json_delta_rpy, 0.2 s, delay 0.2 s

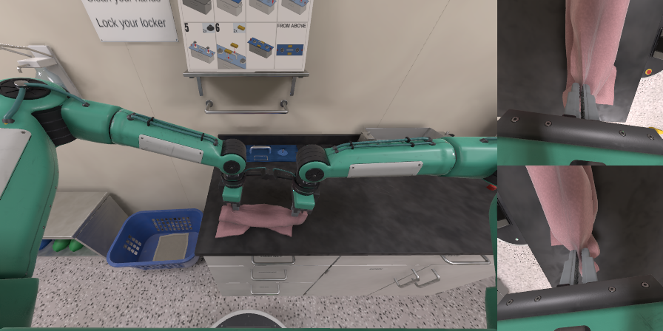R 447 -151 66, 1 1 -100, 99 -11 1, 7. L 468 42 68, 0 0 -100, -99 11 0, 4. Base. Head 0 41. Camera 140 -1 537, 75 0 -66, 0 -100 0

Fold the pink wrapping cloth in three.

{"right": {"position": {"x": 5.1, "y": -0.6, "z": 28.5}, "rotation": {"roll": -0.5, "pitch": -0.1, "yaw": 2.2}, "grip": 0.05}, "left": {"position": {"x": 1.8, "y": -0.4, "z": 27.9}, "rotation": {"roll": -0.5, "pitch": -0.3, "yaw": 1.6}, "grip": 0.00}}
